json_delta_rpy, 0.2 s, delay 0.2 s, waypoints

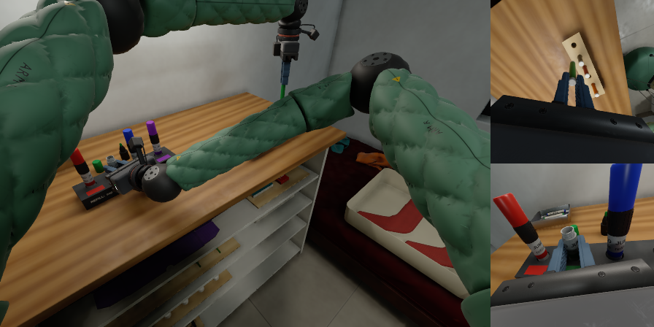R 654 353 57, 53 83 -17, 85 -53 0, 20. L 933 -143 205, 0 0 -100, -100 -3 0, 13. Base. Camera 151 -2 437, 80 -1 -60, -1 -100 0

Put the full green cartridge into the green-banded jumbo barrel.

{"right": {"position": {"x": 0.4, "y": 0.3, "z": -0.2}, "rotation": {"roll": -0.5, "pitch": -0.2, "yaw": 0.5}, "grip": 0.00}, "left": {"position": {"x": -12.2, "y": 110.9, "z": 30.2}, "rotation": {"roll": -0.2, "pitch": 0.2, "yaw": -22.3}, "grip": 0.07}}
